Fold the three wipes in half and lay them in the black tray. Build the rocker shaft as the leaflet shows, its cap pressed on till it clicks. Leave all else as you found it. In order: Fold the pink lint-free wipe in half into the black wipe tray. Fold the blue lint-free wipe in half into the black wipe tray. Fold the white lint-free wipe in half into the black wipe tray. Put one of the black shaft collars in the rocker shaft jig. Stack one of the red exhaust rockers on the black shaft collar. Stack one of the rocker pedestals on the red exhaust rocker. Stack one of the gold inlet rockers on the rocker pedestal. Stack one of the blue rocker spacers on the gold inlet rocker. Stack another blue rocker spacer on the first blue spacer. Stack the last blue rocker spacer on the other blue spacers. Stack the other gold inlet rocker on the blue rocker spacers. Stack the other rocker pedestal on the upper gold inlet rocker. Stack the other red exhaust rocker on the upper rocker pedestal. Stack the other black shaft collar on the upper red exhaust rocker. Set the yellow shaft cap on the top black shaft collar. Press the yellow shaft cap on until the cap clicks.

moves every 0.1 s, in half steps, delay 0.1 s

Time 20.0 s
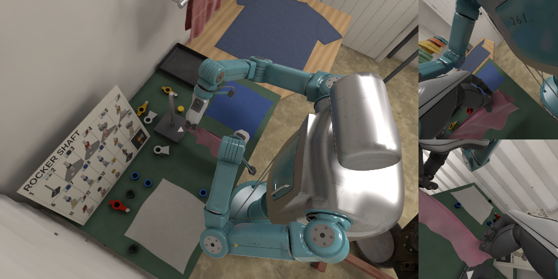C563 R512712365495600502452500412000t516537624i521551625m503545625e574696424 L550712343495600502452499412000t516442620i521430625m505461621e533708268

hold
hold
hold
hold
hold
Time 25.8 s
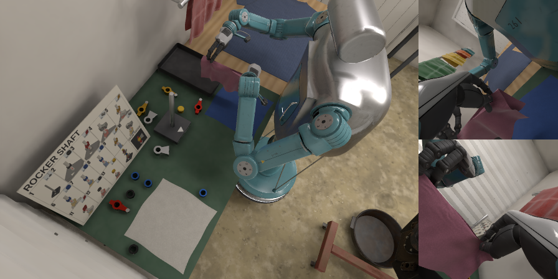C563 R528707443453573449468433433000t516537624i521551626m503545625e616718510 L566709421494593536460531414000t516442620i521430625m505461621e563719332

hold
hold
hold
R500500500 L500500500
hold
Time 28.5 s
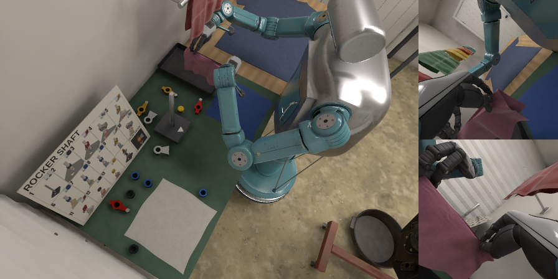C563 R509707453452573451466433434000t516537624i521551626m503545625e602714505 L545709429495593536458531415000t516442620i521430625m505461621e556713339

R451500522500504500500 L449500518500504500500
R455500518 L453500516e483474517
R457500514502504501500 L457500514500502503500e480468509
R459502513504502498500 L460504511e482474509
R461510513507502498500 L460510511
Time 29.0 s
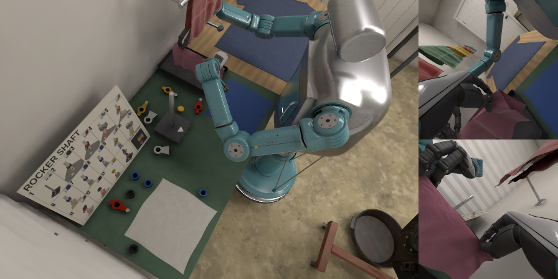C563 R496707458451573452465433435000t516537624i521551626m503545625e593709501 L533709434496593536455531416000t516442620i521430625m505461621e552706345

R466516511507502498500 L466516511
R471520507508500496500 L472520509500500500500
R482522503508500496500 L483524505
R490524500508500496500 L492526501497500500500
R494528498509502495500 L497530497496500502500
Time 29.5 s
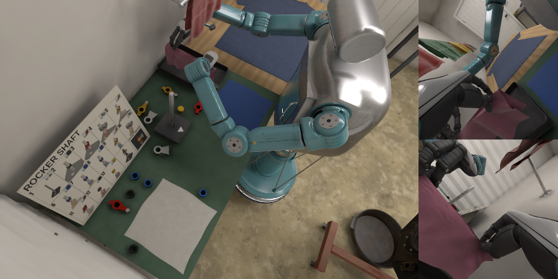C563 R488711461453577457463438431000t516537624i521551626m503545625e586704498 L525713436496593537455531416000t516442620i521430625m505461621e550704348

R495530496509502495500 L500532497496500502500
R500530497511500496500 L500532497496500502500
R502528501511500496500 L502528501497500503500
R502526510511500493500 L505526509497500503500
R506526515511500493500 L510524516
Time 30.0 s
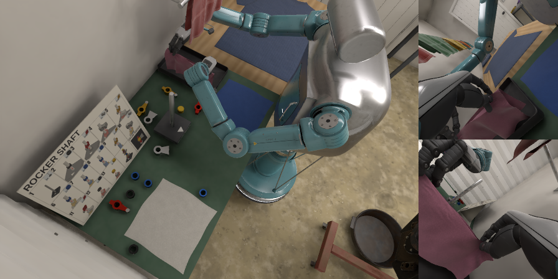C563 R488719460456582464460446426000t516537624i521551626m503545625e585704497 L524721436495594533454527415000t516442620i521430625m505461621e552706348

R509524518509500495500 L512524520
R512524520509500495500 L514524521497500500500
R512524520509500495500 L512524523
R511524522511500496500 L512524523
R511524522509500495500 L512526523499500502500
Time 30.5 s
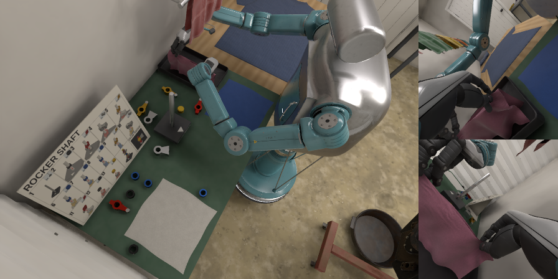C563 R490726465461588471457455421000t516537624i521551626m503545625e587704499 L527728441494595532454525415000t516442620i521430625m505461621e554709351

R511522522509500495500 L514524524
R512524523509500495500 L515524523
R511524522511500496500 L515526523499500502500
R512526520512500494500 L514524524
R512526520512500492500 L514524524496502502500
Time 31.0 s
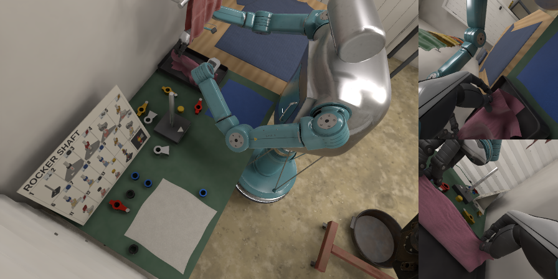C563 R494732471465591480455465418000t516537624i521551626m503545625e589704501 L530734447493595531454524414000t516442620i521430625m505461621e556711355

R511526522512500492500 L512526523
R509524520512500494500 L512524523499500502500
R510526519512500494500 L512526520499500502500
R509526518512500494500 L512524520496500502500
R507524516512500492500 L510524519
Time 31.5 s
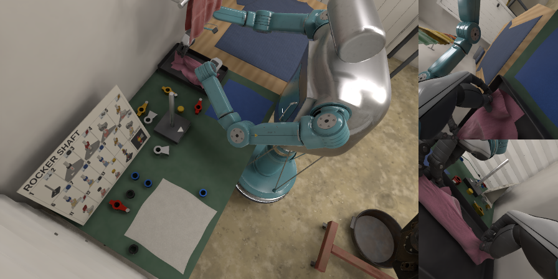C563 R497739477470595490453477415000t516537624i521551626m503545625e590704503 L533741453492595529453522414000t516442620i521430625m505461621e558712360

R507524513512500492500 L510522516496500502500
R505520509512500494500 L510522513e501498508
R504518511511500496500 L507518511497500503500e498494506
R504514508508500496500 L504514508e496492502
R502510504505500497500 L503510505e496494502
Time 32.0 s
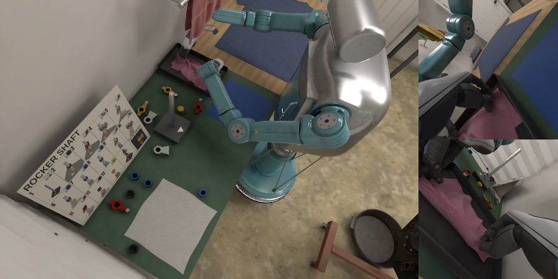C563 R499745481476597500452488413000t516537624i521551626m503545625e590703503 L536747457490596525453518414000t516442620i521430625m505461621e559712363

R500506503 L503506503e496498502
hold
R500500500
hold
hold
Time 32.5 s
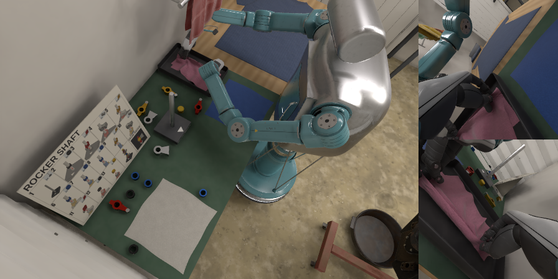C563 R499747482478597502452491413000t516537624i521551626m503545625e589703503 L536748458490596525453518414000t516442620i521430625m505461621e558711363

hold
hold
R495492496496500502500 L497490495
R492480491492500504500 L493480487501500498500
R488468483488498508500 L486470479503500497500
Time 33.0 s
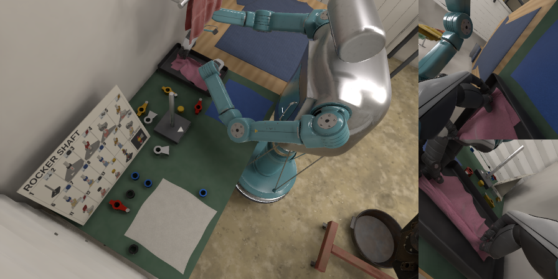C563 R499746481477597500452489413000t516537624i521551626m503545625e589703503 L536747457490596525453518414000t516442620i521430625m505461621e558711363

R485462477485498509500 L485464475504500498500
R483462476482500509500 L484460472504500498500
R482460478482500509500e496494499 L483462471505500497500
R483462476481500510500e496496499 L483462471505500497500
R482462475483500512500 L484462469
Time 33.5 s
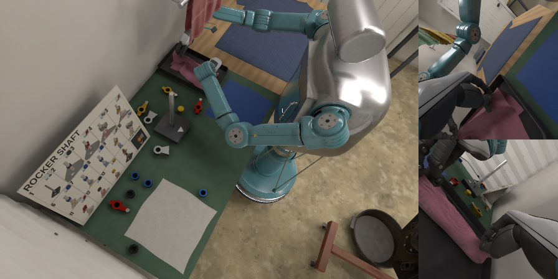C563 R495735475470594487454473415000t516537624i521551626m503545625e588702502 L531737450492595529454522414000t516442620i521430625m505461621e555709357

R481462472484500510500 L482462468
R483460471485500509500 L482460468
R481460469485500509500 L482458465
R481460469485500509500 L484458466497502500500
R481464469485500509500 L482464465
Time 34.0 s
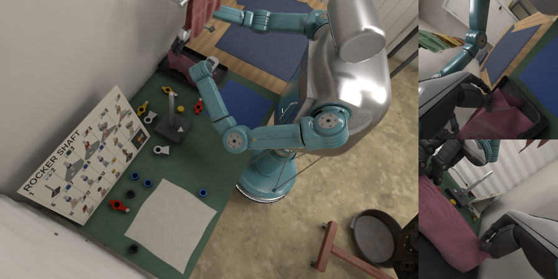C563 R490725466462589473457458420000t516537624i521551626m503545625e586702499 L527727442492595530454523414000t516442620i521430625m505461621e552706351

R481470469485502509500 L482468468496500502500
R481482469487502507500 L484480466
R482492468491500505500 L485490467496500502500
R483500471 L484500469496500502500
R483504473 L486504473496502502500
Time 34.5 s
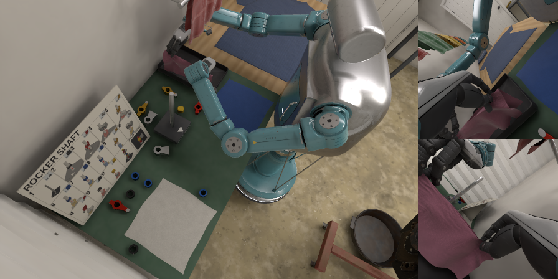C563 R485719458457583464460447425000t516537624i521551626m503545625e583702495 L522721433491596527454520414000t516442620i521430625m505461621e549702346

R488512483503500500500 L491510482
R493520492507500498500 L498518493499500502500
R498528499509500495500 L500528500
R500532500509500495500 L502534501
R501526506509500495500 L503528505
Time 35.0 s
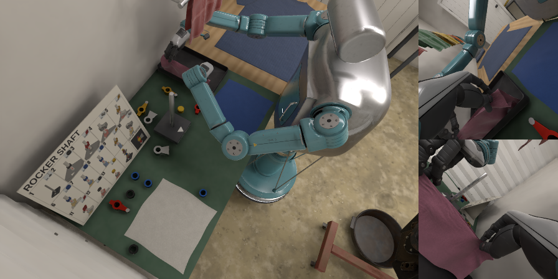C563 R484724455460586468458451423000t516537624i521551626m503545625e581701491 L520725430490596525453518413000t516442620i521430625m505461621e550703343

R504518511508500496500 L507520511501500498500
R511510522507500498500 L512512523
R516510531 L518510532504500498500
R518508538504502498500 L522510536504500498500
R518510535507502498500 L521512535504502498500
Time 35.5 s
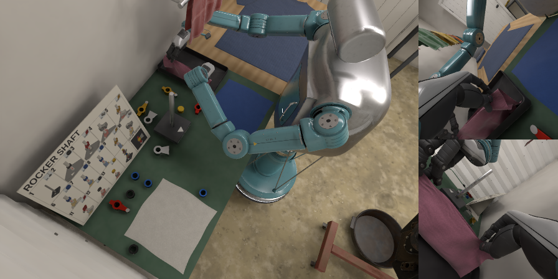C563 R486728459462588472457456421000t516537624i521551626m503545625e582702493 L523729435491596527454520414000t516442620i521430625m505461621e551706346

R518512532508500496500 L519514534505502497500
R516514531509498495500 L518516532505500497500
R515516533509500495500 L517518529505500497500
R514514530509500495500 L519516531507500498500
R514518530509500495500 L519518531507500498500
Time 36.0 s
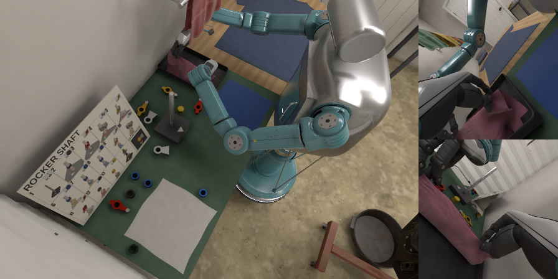C563 R491731468465591479455464418000t516537624i521551626m503545625e585702498 L527733443494595531454525415000t516442620i521430625m505461621e553708351

R514518530511500496500 L517520529505500497500
R514520530512500494500 L517522529507500495500
R513520529513500493500 L517524529508500496500
R514522527513500493500 L517524527508500496500
R513522526513500493500 L515524525508500496500
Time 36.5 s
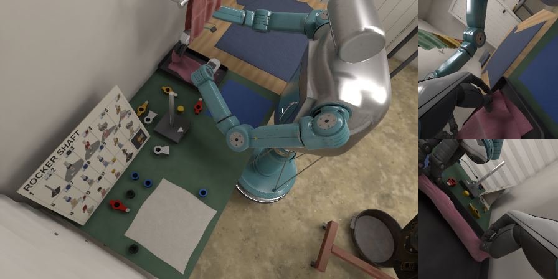C563 R494736475470595488454474415000t516537624i521551626m503545625e588702501 L531738451496593537455531416000t516442620i521430625m505461621e557712355

R511524524513500493500 L515524525507500495500
R511524524515500491500 L514524524507500498500
R511522522516500490500 L514524521507502498500
R510520519518500491500 L514524521508502496500
R507518516516500493500 L510522519505500497500
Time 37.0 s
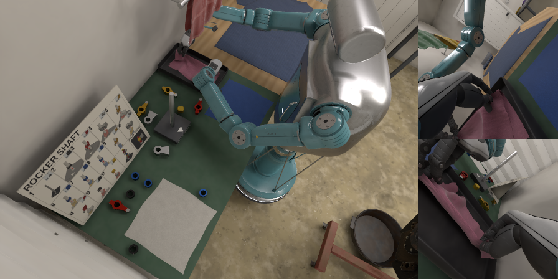C563 R498741481477597500453488413000t516537624i521551626m503545625e588701503 L535743457499590543456538419000t516442620i521430625m505461621e560715359

R506518515513500493500 L510520516505500497500
R504514511512500494500 L508516512504500498500
R504510508508500496500 L507512508
R502506504e499492504
L503504503
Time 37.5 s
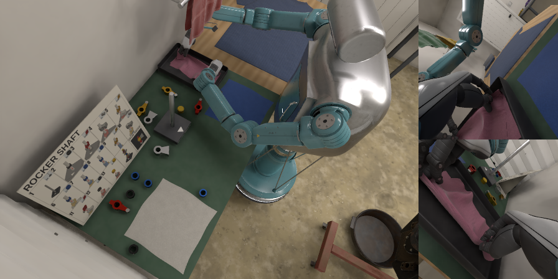C563 R499745484481598509453499412000t516537624i521551626m503545625e588700503 L536747460501589546457542420000t516442620i521430625m505461621e563717362

hold
L502502501501500498500
hold
hold
R499506502504500498500 L506508505e496496499
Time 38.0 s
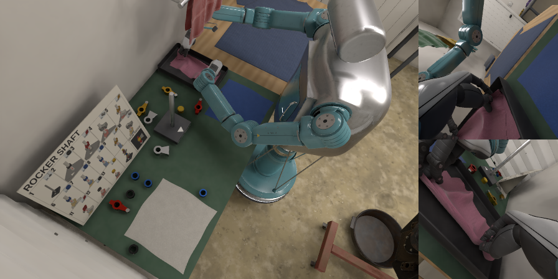C563 R499745484481598509453499412000t516537624i521551626m503545625e588699503 L536747460502589546457542420000t516442620i521430625m505461621e563717362

R499512502 L508514512e496496502
R500514500504500498500 L507516513e498496506
R500516500504500498500 L510516513e499498507
R500510500504500498500 L507510508
hold
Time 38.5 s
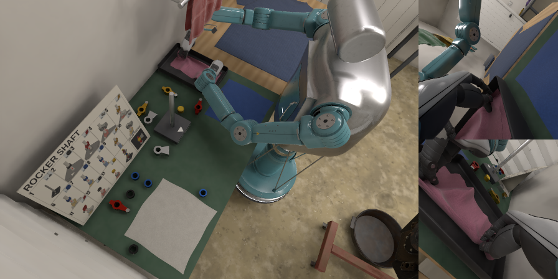C563 R500748484483598512452503412000t516537624i521551626m503545625e587700503 L538750463502589546457542420000t516442620i521430625m505461621e562716363

hold
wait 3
Lt502481489
Rt502522491i498486493m502497496 Lt501492495i499513497m500496501
Rt500506498i499500498m501509500 Lt500513502i499508499m499480505
Rt500494501i501512501m500515501 Lt500524504i500504501m499477504
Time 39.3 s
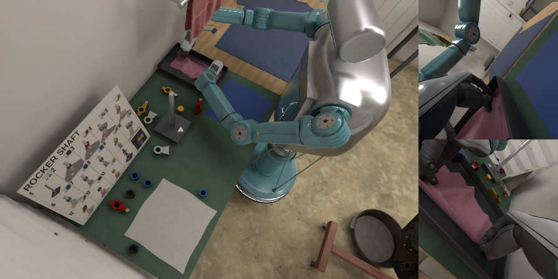C563 R500748484483598513452504412000t515538623i519552626m504547625e587700502 L538750463502589546457542420000t516443620i521431625m505459621e562716363

Rt500491501i503511500m500513500 Lt499530504i500502501
Ri502510500m501511500 Lt498525502m500488501
Ri500503499m501505500 L498506499499500502500t499524502m500490501
Rt500499500 Lt499521502m500494501
Lt500520503m500498501
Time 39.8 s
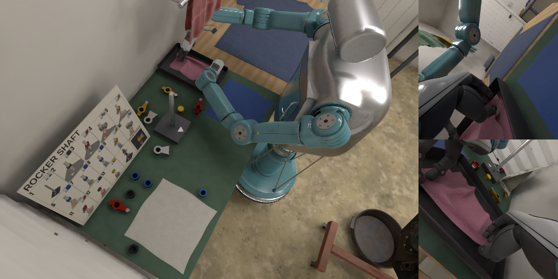C563 R500748484483598513452504412019t515530624i521564625m504564625e587699502 L539749463502588547457543421019t515467622i521434626m504434625e562716363

Lt500519503
Lt500519503
hold
Lt501519503
hold
R497500500
R497498500 L495516496t502519503
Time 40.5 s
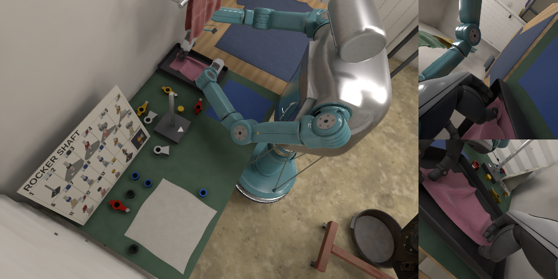C563 R500748484483598513452504412019t515530624i521564625m504564625e587700502 L539748463501588547457543421024t514472623i521434626m504433626e562715363

R497494500499500502500 L495510496497500500500e494494495
R499490502496500502500 L495502496496500502500e486488491
R500486500496500502500 L495496493493498502500e485486490
R498482499495500503500 L497488495e486488491
R500476497492500504500 L499478494493500502500t502508501
